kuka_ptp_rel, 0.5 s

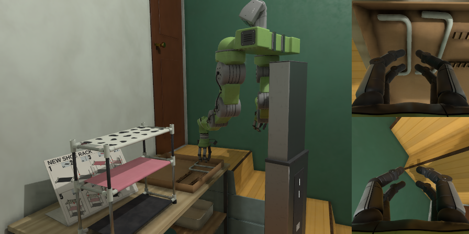R joints 62 -26 67 66 152 93 18, 314 -632 991, 23 -44 -87, 34 87 -35, 24, tips 19 -20 146, 18 20 147, -18 20 147, -18 -20 146. L joints -39 14 37 32 31 -100 -8, 465 -112 842, 0 0 -100, -21 98 0, 20, tips 18 18 147, 18 -18 147, -18 -18 146, -18 18 146. Torso joints 820. Base. Camera -553 1263 1373, 67 -73 -14, -74 -68 -3

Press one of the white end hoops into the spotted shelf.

R: PTP_REL {A1 -0.01, A2 -0.05, A3 0.03, A4 0.05, A5 -0.01, A6 0.01, A7 0.00}
R: GRIP(24.6)
L: PTP_REL {A1 -0.15, A2 2.40, A3 -3.53, A4 -1.47, A5 -1.53, A6 3.49, A7 -1.40}
L: GRIP(20.0)
